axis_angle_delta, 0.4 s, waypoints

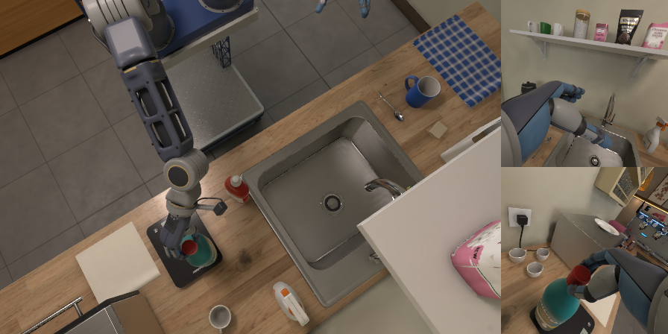R 867 -355 299, 40 1 -92, 29 -95 12, 29, tips 14 17 104, 20 58 105, 6 57 105, -9 37 47. L 625 218 476, 68 -60 -42, -71 -67 -21, 81, tips 13 10 103, 18 -89 104, 3 -89 105, -11 -90 102. Camera 960 -248 1109, -21 15 -97, 54 84 1

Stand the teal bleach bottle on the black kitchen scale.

right position: -3.0 -4.1 -0.8; rotation: -0.01 0.01 -1.00 4.8; gripper: 1.4; thumb: 0.2 2.4 -0.7; index: -0.1 -1.2 -0.4; middle: -0.1 -1.1 -0.4; ring: 0.0 0.0 0.0
left position: 0.0 0.0 0.0
